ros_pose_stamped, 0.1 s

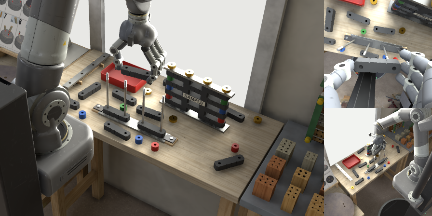R 495 26 1076, 0 -1 -100, 25 -97 1, 98, tips 0 -63 176, 30 54 178, 0 59 178, -30 54 178. Base. Camera -554 -716 1975, 66 40 -63, 56 -83 6
pose: {position: {x: 0.4950, y: 0.0263, z: 1.0759}, orientation: {x: 0.992, y: 0.124, z: 0.001, w: 0.003}}
gripper: {position: 0.0983}
thumb: {thumb_x: 0.0000, thumb_y: -0.0627, thumb_z: 0.1756}
index: {index_x: 0.0303, index_y: 0.0541, index_z: 0.1781}
middle: {middle_x: 0.0000, middle_y: 0.0590, middle_z: 0.1783}
ring: {ring_x: -0.0303, ring_y: 0.0541, ring_z: 0.1782}
base: {forward: 0.0000, left: 0.0000, turn_left: 0.000}

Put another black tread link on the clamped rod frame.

pose: {position: {x: 0.4923, y: 0.0315, z: 1.0578}, orientation: {x: 0.999, y: 0.046, z: 0.001, w: -0.001}}
gripper: {position: 0.0833}
thumb: {thumb_x: 0.0000, thumb_y: -0.0611, thumb_z: 0.1757}
index: {index_x: 0.0303, index_y: 0.0538, index_z: 0.1781}
middle: {middle_x: 0.0000, middle_y: 0.0545, middle_z: 0.1786}
ring: {ring_x: -0.0303, ring_y: 0.0545, ring_z: 0.1782}
